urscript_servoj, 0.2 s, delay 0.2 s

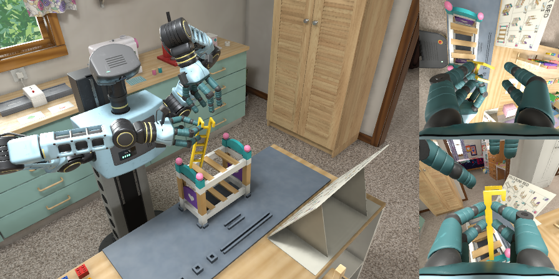R joints 142 44 -111 124 -52 9 -83, 402 77 382, 32 92 -23, 93 -35 -9, 5, tips 18 -12 130, 19 10 130, -19 11 130, -19 -10 131. L joints 155 18 -105 72 -55 111 59, 413 113 460, 33 16 -93, 93 13 35, 49, tips 18 33 131, 19 -32 131, -19 -33 131, -19 33 131. Torso joints 526. Base. Camera 1071 -427 923, -63 53 -57, 66 75 -4
servoj([2.4866, 0.7629, -1.9440, 2.1571, -0.9012, 0.1595, -1.4559]) # right
rq_move(243) # right
set_thumb([0.018, -0.012, 0.130]) # right
set_index([0.019, 0.010, 0.130]) # right
set_middle([-0.019, 0.011, 0.130]) # right
set_ring([-0.019, -0.010, 0.131]) # right
servoj([2.7104, 0.3224, -1.8338, 1.2573, -0.9573, 1.9454, 1.0266]) # left
rq_move(144) # left
set_thumb([0.018, 0.033, 0.131]) # left
set_index([0.019, -0.032, 0.131]) # left
set_middle([-0.019, -0.033, 0.131]) # left
set_ring([-0.019, 0.033, 0.131]) # left
set_torso([0.526])
set_base([0.000, 0.000, 0.0000])

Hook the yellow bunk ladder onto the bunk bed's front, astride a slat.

servoj([2.4861, 0.7648, -1.9411, 2.1566, -0.9001, 0.1627, -1.4566]) # right
rq_move(255) # right
set_thumb([0.018, 0.011, 0.117]) # right
set_index([0.019, -0.021, 0.110]) # right
set_middle([-0.019, -0.022, 0.108]) # right
set_ring([-0.019, 0.024, 0.107]) # right
servoj([2.7145, 0.2993, -1.8412, 1.2355, -0.9610, 1.9685, 1.0351]) # left
set_index([0.019, -0.033, 0.131]) # left
set_base([0.000, 0.000, 0.0002])
